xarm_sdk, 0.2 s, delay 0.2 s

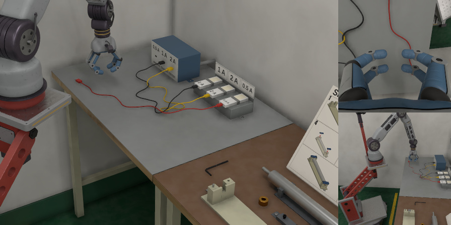R 688 21 82, -2 -6 -100, -84 54 -1, 28, tips 19 -22 131, 18 22 130, -18 22 131, -18 -22 131. Base. Camera -879 -1163 1096, 74 42 -52, 51 -86 2
arm.set_servo_cartesian([688.2, 21.0, 82.5, -179.4, -3.4, -122.8])
arm.set_gripper_position(188)
arm.move_thumb(18.7, -22.1, 130.9)
arm.move_index(18.4, 21.8, 130.4)
arm.move_middle(-18.4, 22.0, 130.5)
arm.move_ring(-18.4, -22.2, 130.6)
base.move(0.0, 0.0, 0.0)

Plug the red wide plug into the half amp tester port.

arm.set_servo_cartesian([680.6, 108.6, 53.4, -179.5, -2.3, -108.5])
arm.set_gripper_position(187)
arm.move_thumb(18.7, -22.0, 130.4)
arm.move_index(18.4, 22.1, 130.3)
arm.move_middle(-18.4, 22.3, 130.5)
arm.move_ring(-18.4, -22.4, 130.9)
